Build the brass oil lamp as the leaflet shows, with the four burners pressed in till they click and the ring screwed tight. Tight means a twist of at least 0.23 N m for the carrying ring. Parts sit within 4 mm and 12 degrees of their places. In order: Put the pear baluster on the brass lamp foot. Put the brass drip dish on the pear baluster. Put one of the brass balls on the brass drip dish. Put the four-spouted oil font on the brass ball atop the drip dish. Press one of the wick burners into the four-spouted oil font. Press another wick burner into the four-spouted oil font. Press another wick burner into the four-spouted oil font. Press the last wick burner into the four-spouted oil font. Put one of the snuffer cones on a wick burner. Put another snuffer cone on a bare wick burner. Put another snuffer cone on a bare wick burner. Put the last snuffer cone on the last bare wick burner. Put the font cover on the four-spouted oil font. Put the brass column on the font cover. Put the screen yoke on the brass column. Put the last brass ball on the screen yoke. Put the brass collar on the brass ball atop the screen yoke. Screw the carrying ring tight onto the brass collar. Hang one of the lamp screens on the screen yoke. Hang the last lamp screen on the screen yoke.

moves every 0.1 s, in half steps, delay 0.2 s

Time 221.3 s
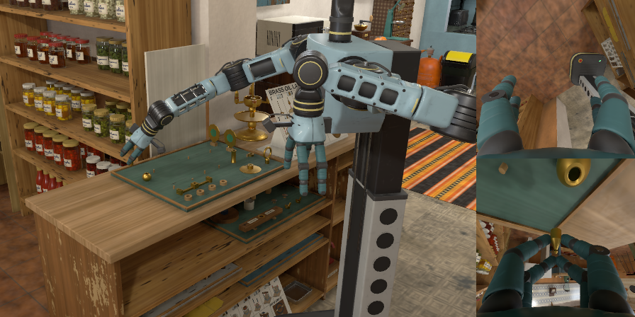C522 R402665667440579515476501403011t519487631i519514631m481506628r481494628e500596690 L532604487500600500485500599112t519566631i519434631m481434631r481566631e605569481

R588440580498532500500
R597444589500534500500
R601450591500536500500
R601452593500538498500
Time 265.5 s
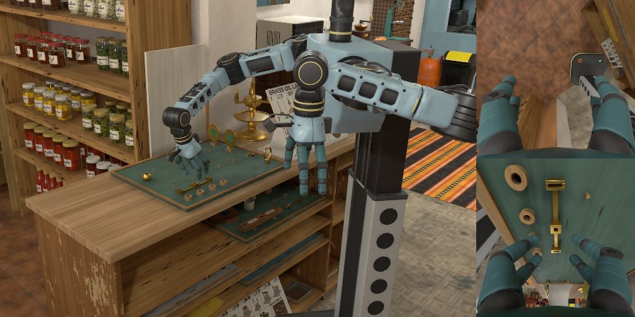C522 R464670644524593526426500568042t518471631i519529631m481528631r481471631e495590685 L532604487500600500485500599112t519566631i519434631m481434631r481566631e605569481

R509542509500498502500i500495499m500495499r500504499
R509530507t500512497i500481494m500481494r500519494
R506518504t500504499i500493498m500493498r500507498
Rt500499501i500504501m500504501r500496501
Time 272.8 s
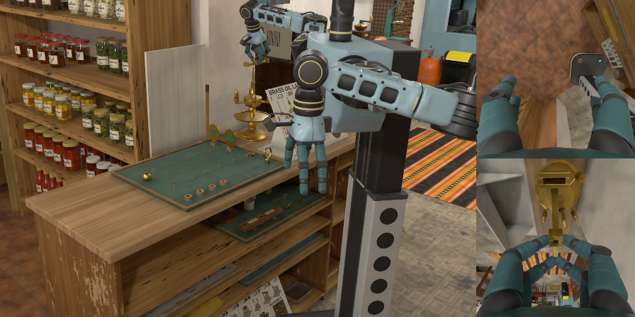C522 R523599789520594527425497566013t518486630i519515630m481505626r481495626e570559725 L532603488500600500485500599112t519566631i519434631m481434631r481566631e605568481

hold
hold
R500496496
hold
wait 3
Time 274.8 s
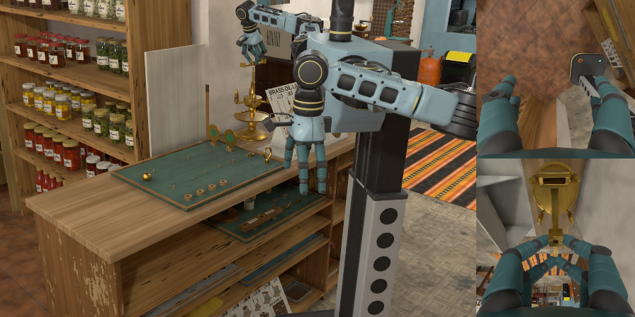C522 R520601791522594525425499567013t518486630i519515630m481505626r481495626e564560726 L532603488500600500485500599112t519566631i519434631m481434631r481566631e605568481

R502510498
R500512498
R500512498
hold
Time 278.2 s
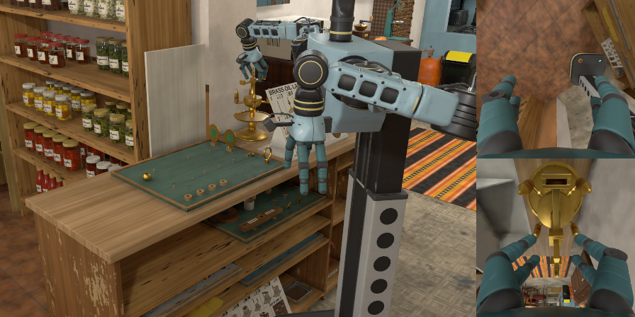C522 R520619791521594525425499567055t518464631i519536631m481534631r481466631e566563726 L532603488500600500485500599112t519566631i519434631m481434631r481566631e605569481

R484430479
R480424471500498500500
R471432460500494500500
R458456441502490498500
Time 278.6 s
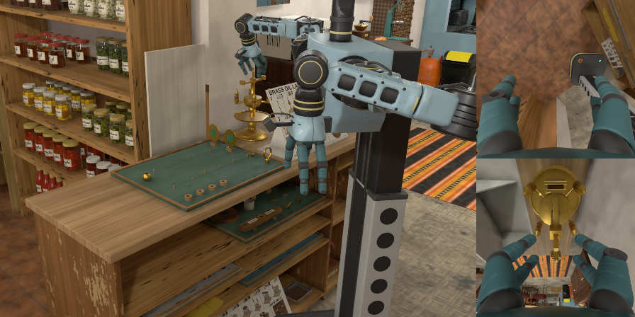C522 R518610789521594525425499566056t518464631i519536631m481536631r481465631e565562726 L532603488500600500485500599112t519566631i519434631m481434631r481566631e605569481

R440482418502484498500
R426508397502480498500
R417526386500476498500
R415538380500474498500
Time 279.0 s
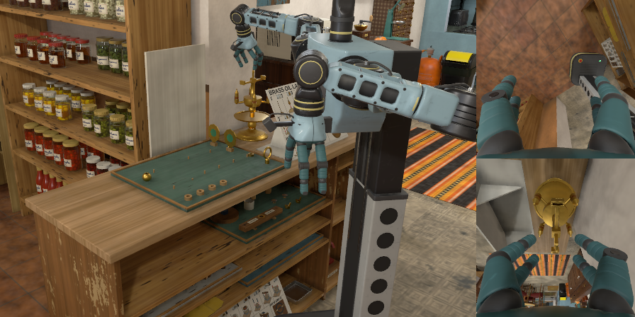C522 R512604781520594527422499563056t518464631i519536631m481536631r481465631e565561726 L532603487500600500485500599112t519566631i519434631m481434631r481566631e605569481

R415544380500472498500
R415550382502472498500
R415554382502470498500
R415556384502468500500
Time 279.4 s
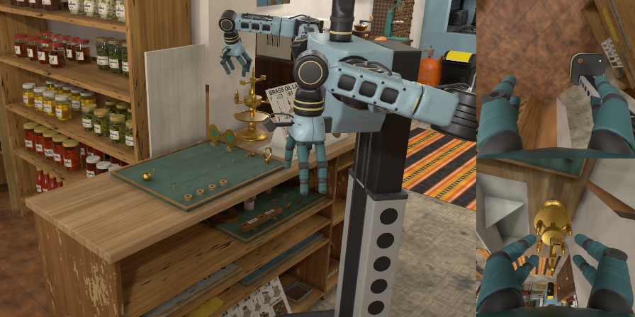C522 R497609761517593532413499550056t518464631i519536631m481536631r481465631e561562727 L532603487500600500485500599112t519566631i519434631m481434631r481566631e605569481

R417558384500464500500
R417560386500462500500
R420562388502460500500
R418564388502458500500
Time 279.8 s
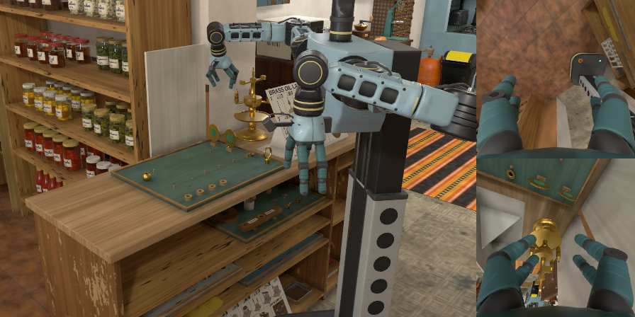C522 R483618743512593536406499534056t518464631i519536631m481536631r481465631e551565727 L532603487500600500485500599112t519566631i519434631m481434631r481566631e605569481

R418564390504454500500
R420562388504452500500
R420562388504450502500
R420560388504450502500
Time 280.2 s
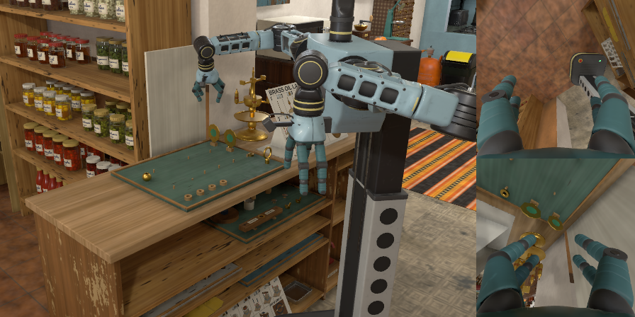C522 R469629725504592540401500511056t518464631i519536631m481536631r481465631e538571725 L532604487500600500485500599112t519566631i519434631m481434631r481566631e605569481

R422560387504448502500e417536462
R422558387502450502500e419536456
R422554387502450502500
R421554385502454504500
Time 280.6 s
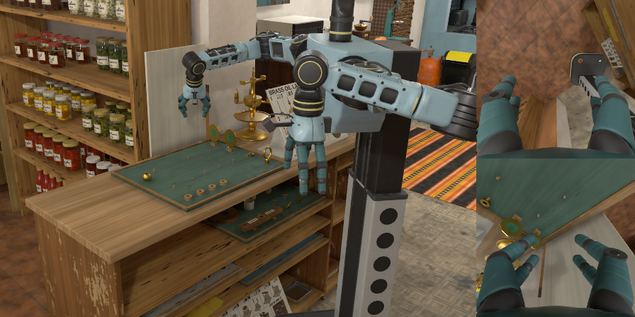C522 R455639707493591542401500483056t518464631i519536631m481536631r481465631e524578719 L532604487500600500485500599112t519566631i519434631m481434631r481566631e605569481

R421554385504456504500
R421554385504458504500
R421554385502460504500
R421556385502462504500
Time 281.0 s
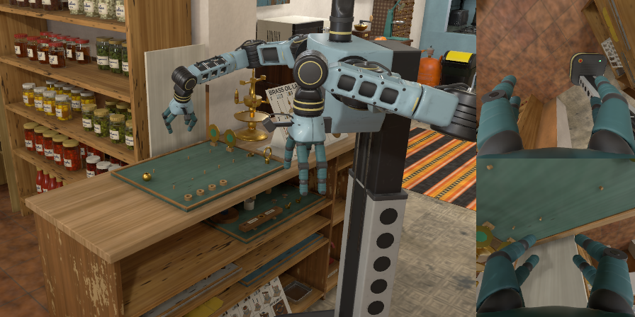C522 R442648689482590540409500459056t518464631i519536631m481536631r481465631e511584709 L532604487500600500485500599112t519566631i519434631m481434631r481566631e605569482

R424558387502464504500
R426562395502466504500
R431564405502468504500
R442560426500470504500
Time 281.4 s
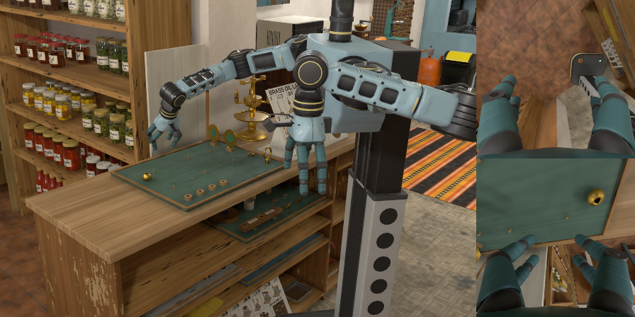C522 R429657671474589537419501441056t518464631i519536631m481536631r481465631e501591695 L532604487500600500485500599112t519566631i519434631m481434631r481566631e605569482

R460554453500476504500e480518441
R478538478500484504500
R489522493
hold
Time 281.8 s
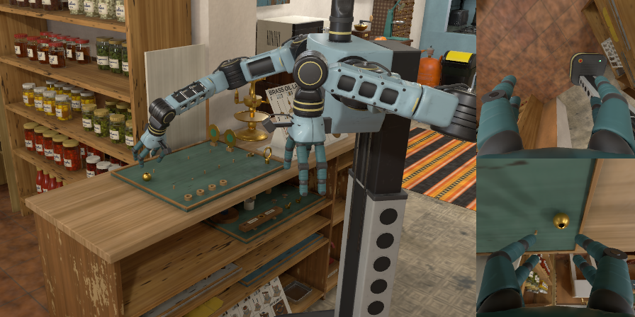C522 R420667658467588533429501429056t518464631i519536631m481536631r481465631e496595683 L532604487500600500485500599112t519566631i519434631m481434631r481566631e606569482

hold
hold
hold
hold
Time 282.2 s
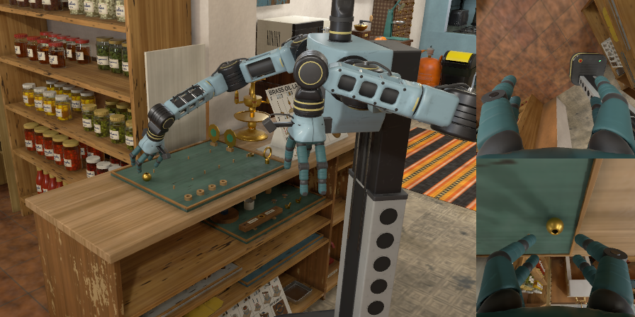C522 R418669658466588533431500428056t518464631i519536631m481536631r481465631e496595683 L532604487500600500485500599112t519566631i519434631m481434631r481566631e606568482

R502498504
R502498506
hold
R502500504
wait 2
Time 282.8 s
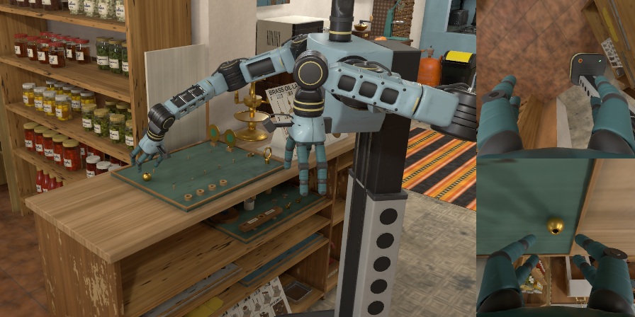C522 R419669658466588533431500428056t518464631i519536631m481536631r481465631e496595683 L532604487500600500485500599112t519566631i519434631m481434631r481566631e605568482

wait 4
R502498502
R500506502500498500500t500505500i500495501m500495501r500505500
R498518504
R496534506500498498500t500505500i500495500m500495500r500505500
R495544508m500497499r500504499
R493546511t500512497i500482496m500482496r500518496
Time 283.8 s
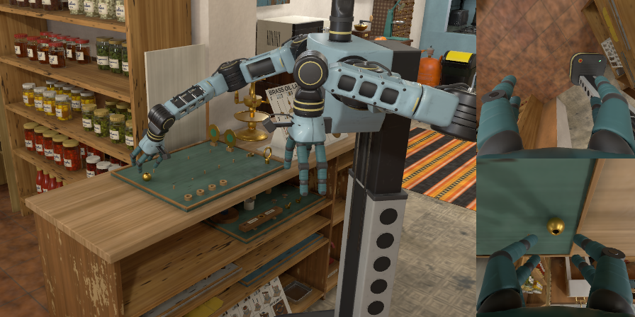C522 R418670659466588533431500427048t518468631i519532631m481532631r481468631e496596682 L532604487500600500485500599112t519566631i519434631m481434631r481566631e605568482

R495538508t500505499i500492499m500492499r500508499
R496526506t500499501i500502501m500502501r500498501
hold
Rt500497501
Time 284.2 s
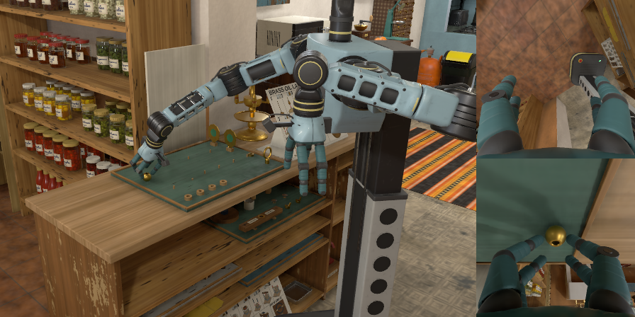C522 R417677660466588532431501427030t518476630i519522630m481522630r481479630e496599678 L532604487500600500485500599112t519566631i519434631m481434631r481566631e606568482

Rm500502500
Ri500501500
hold
Rt500506500i500494500m500495500r500505500
Rt500504500i500496500m500497500r500503500
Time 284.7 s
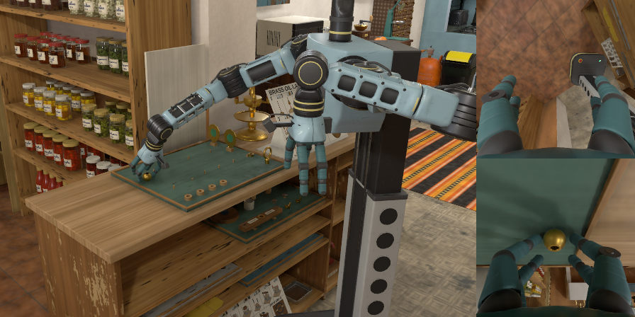C522 R417678660466588532431500427041t518472632i519529631m481528631r481472631e496599678 L532604487500600500485500599112t519566631i519434631m481434631r481566631e606568482

Rt500507498i500490498m500491498r500510498
Rt500506500i500494500m500495500r500506500
Rt500501500i500495500r500505500
Rt500499500i500501500m500497501r500503500
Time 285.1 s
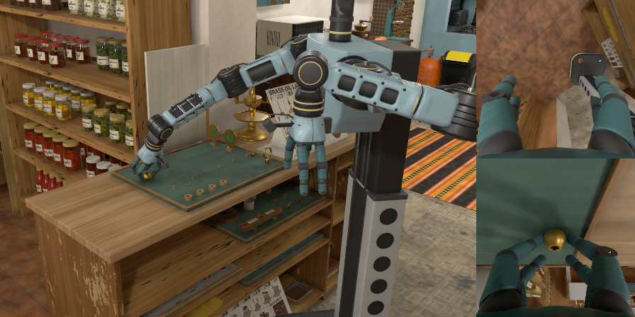C522 R417678660466588532431500427028t518477631i519522631m481522630r481478631e496599678 L532604487500600500485500599112t519566631i519434631m481434631r481566631e605568482

Rt500502499i500498499m500499500r500501500
Rt500509497i500489496m500491497r500509497
Rt500514495i500480493m500484493r500517493
Rt500516495i500476491m500480492r500520491
Rm500487494r500514494
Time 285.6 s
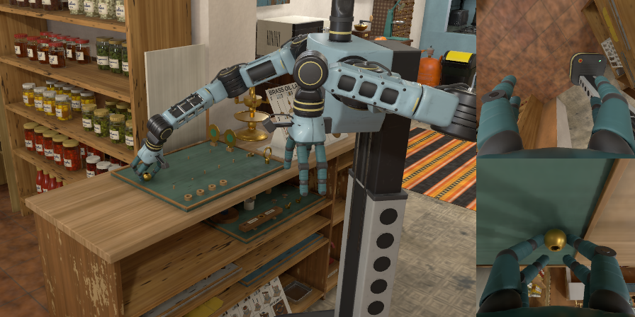C522 R417678660466588532431500427026t518479630i519521631m481516629r481486630e496599678 L532604487500600500485500599112t519566631i519434631m481434631r481566631e605568482

Rm500492497r500508497
Rm500493497r500507497
Ri500476490
hold
hold
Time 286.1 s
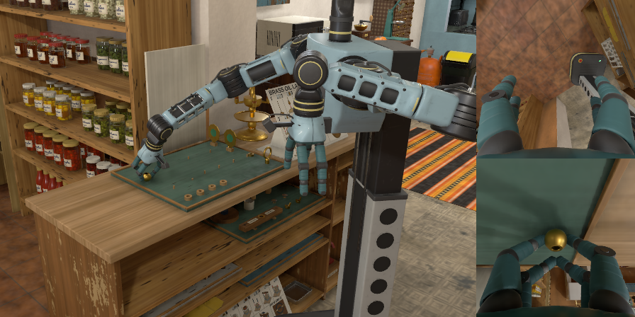C522 R417678660466588532431500427025t518480630i519521631m481507626r481495626e496599678 L532604487500600500485500599112t519566631i519434631m481434631r481566631e606568482

R502498502
R502496502
R502492502
R502486502
R502478502
R502470502
R502460500
R502456500
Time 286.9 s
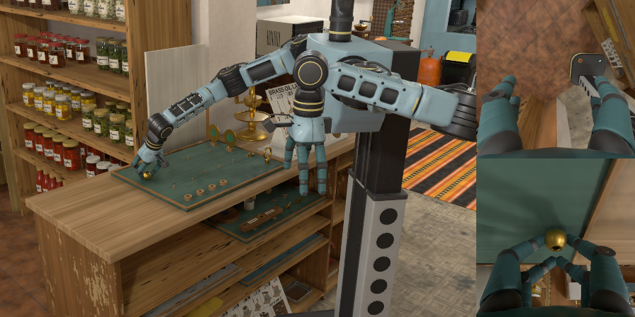C522 R417677660466588532431500427025t518480630i519521631m481507626r481495626e496598679 L532604487500600500485500599112t519566631i519434631m481434631r481566631e606568482

R502454502
R502462502
R502470502
R502480502
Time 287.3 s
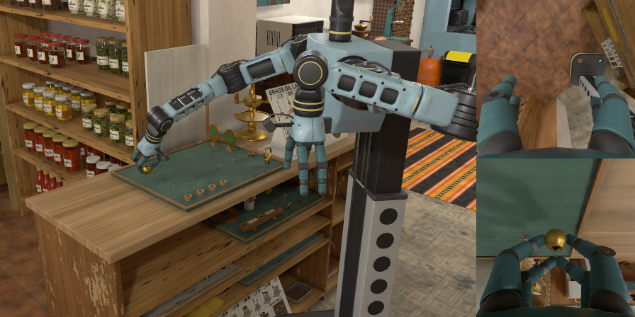C522 R417671660466588532431500427024t518480630i519521631m481507626r481495626e496596682 L532604487500600500485500599112t519566631i519434631m481434631r481566631e606568482

hold
hold
hold
hold
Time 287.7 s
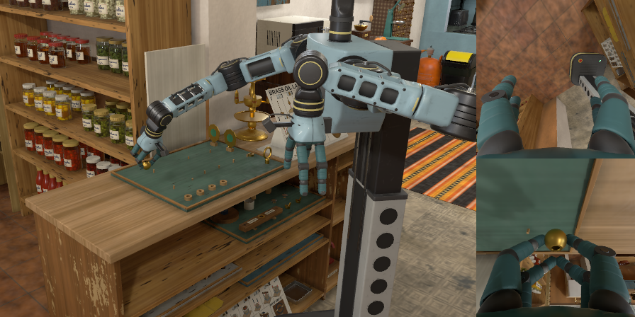C522 R417667660466588532431500427024t518480630i519521631m481507626r481495626e496594683 L532604487500600500485500599112t519566631i519434631m481434631r481566631e606568482

R509480509
R518458523
R534436550498502500500
R549424573498504500500e535456592
R563422592500506500500
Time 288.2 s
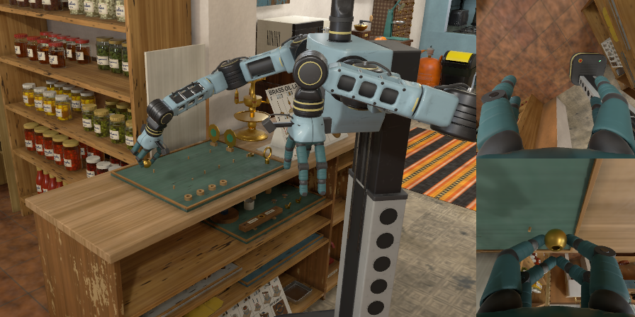C522 R418663662466588532431500427024t518480630i519521631m481507626r481495626e498592688 L532604487500600500485500599112t519566631i519434631m481434631r481566631e606568482

R572424601500506500500
R578428605500506498500
R580428606500506498500
R582430604500508498500
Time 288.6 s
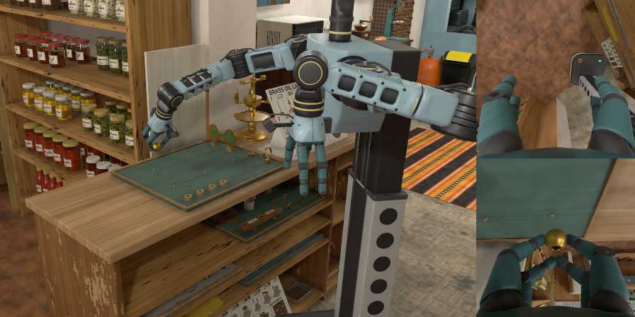C522 R428651675466588533430499429024t518480630i519521631m481507626r481495626e507585705 L532604487500600500485500599112t519566631i519434631m481434631r481566631e605569482

R582430604500508498500
R582428602500508498500
R582428604500508498500
R582428604
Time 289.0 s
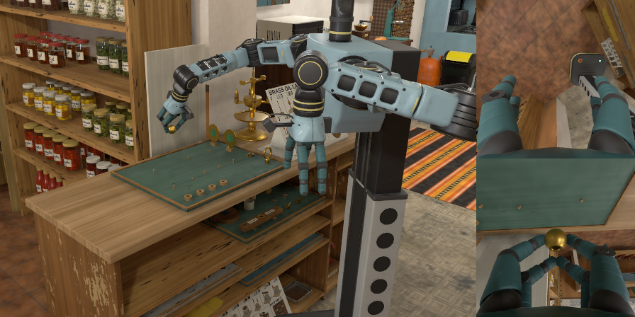C522 R440640692467588533427499431024t518480630i519521631m481507626r481495626e522578718 L532604487500600500485500599112t519566631i519434631m481434631r481566631e605569482

R582432604500506498500
R584432604500506498500
R584434606500506498500
R584436606500506500500
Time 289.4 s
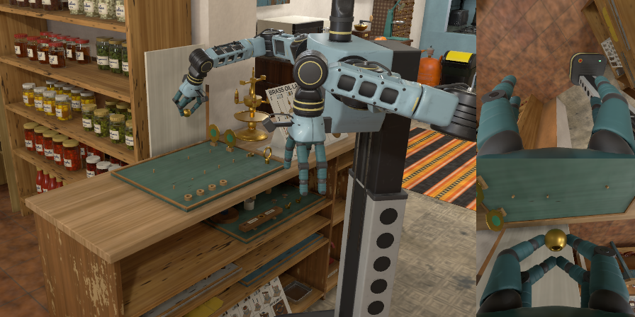C522 R453629708469589534425499434024t518480630i519521631m481507626r481495626e540570726 L532604487500600500485500599112t519566631i519434631m481434631r481566631e605569482

R582438608e615468506
R582440608500504498500e608476498
R582440608500504498500
R584444608500504498500
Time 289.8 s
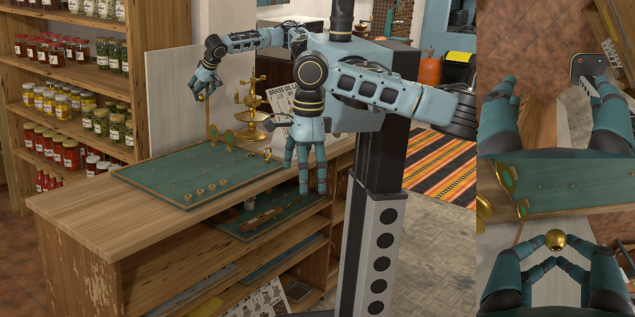C522 R466619725469589535424499435024t518480630i519521631m481507626r481495626e558564727 L532604487500600500485500599112t519566631i519434631m481434631r481566631e605568481

R582444608500504500500
R582446610502504500500
R582448610502504500500
R582450612e561496480
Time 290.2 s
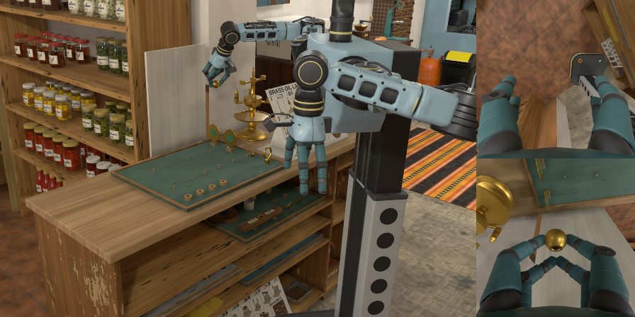C522 R479610743470589535423499437024t518480630i519521631m481507626r481495626e573561725 L532603487500600500485500599112t519566631i519434631m481434631r481566631e605569481

R582452612500504500500e551506482
R582454612
R582458612500504500500
R584460612
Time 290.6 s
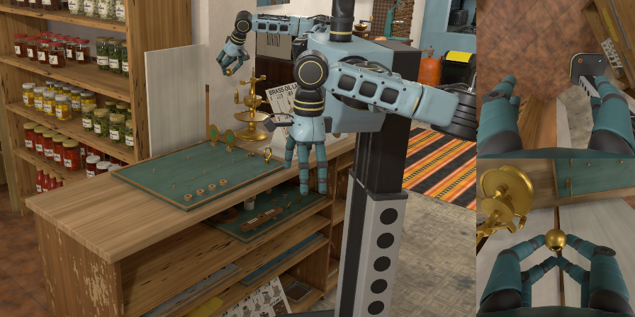C522 R492602761471589536422499438024t518480630i519521631m481507626r481495626e582561721 L532603487500600500485500599112t519566631i519434631m481434631r481566631e605568481

R584464612
R580474606502504500500
R571484595
R555498572
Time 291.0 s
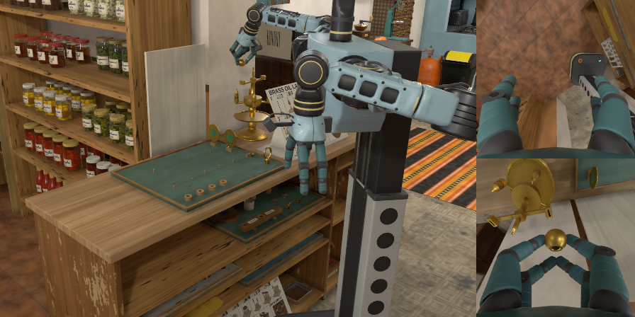C522 R505596779471589535421499439024t518480630i519521631m481507626r481495626e585561720 L532603487500600500485500599112t519566631i519434631m481434631r481566631e605568481

R538506549
R522508526
hold
hold
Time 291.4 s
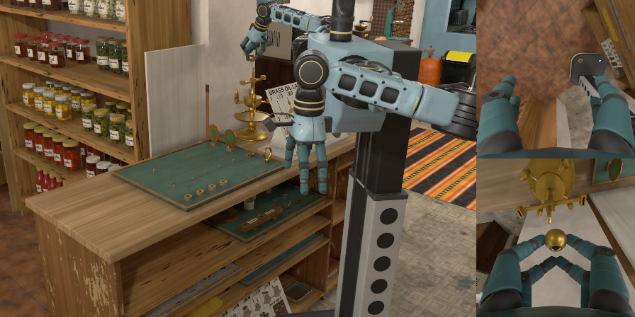C522 R514596790471589536420499440024t518480630i519521631m481507626r481495626e585562720 L532603488500600500485500599112t519566631i519434631m481434631r481566631e605568481

hold
hold
hold
hold
R498498496
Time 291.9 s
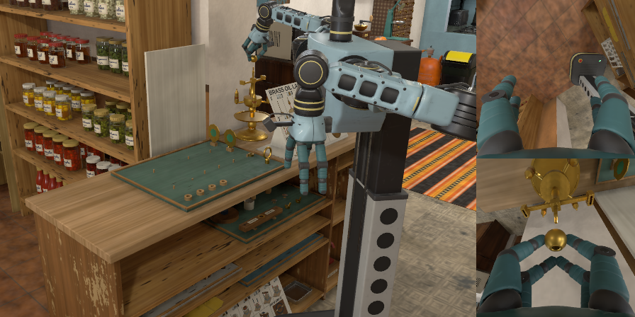C522 R515597792472589537420499440024t518480630i519521631m481507626r481495626e585562720 L532603488500600500485500599112t519566631i519434631m481434631r481566631e605568481

R498498494
hold
hold
hold
hold
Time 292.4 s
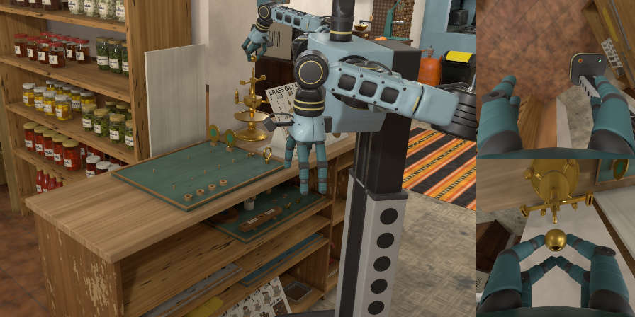C522 R515597791472589537420499440024t518480630i519521631m481507626r481495626e585562720 L532603488500600500485500599112t519566631i519434631m481434631r481566631e605568481

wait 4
R502512498
R504524498
R504526498
R504522498
R502516498
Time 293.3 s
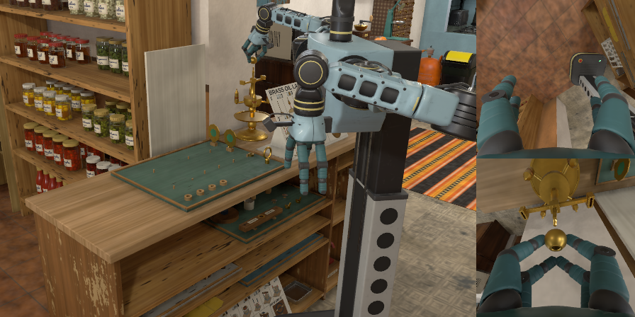C522 R515599791472589537420499440024t518480630i519521631m481507626r481495626e586563720 L532603488500600500485500599112t519566631i519434631m481434631r481566631e605568481

R502516498
R500520498
R500528498
R500534498
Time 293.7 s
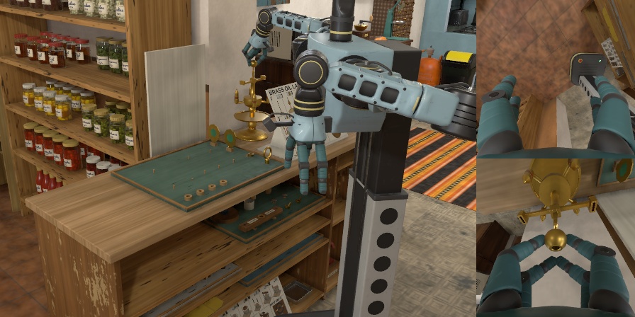C522 R515603791472589537420499440024t518480630i519521631m481507626r481495626e587563720 L532603488500600500485500599112t519566631i519434631m481434631r481566631e605568481

R502536498
R502538498
R502538498
R500534498
